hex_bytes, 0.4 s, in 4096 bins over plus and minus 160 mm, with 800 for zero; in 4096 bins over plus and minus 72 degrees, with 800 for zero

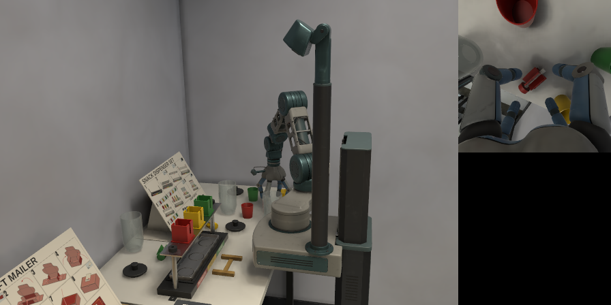R 179 783 1937, 0 100 0, 51 0 86, 72, tips 0 -46 158, 58 0 158, 0 46 158, -58 0 157. Base. Camera 851, -1 28 96, 100 4 0

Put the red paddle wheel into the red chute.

7E27EE8368008008008D5800800800800800800800800800800800800800800800
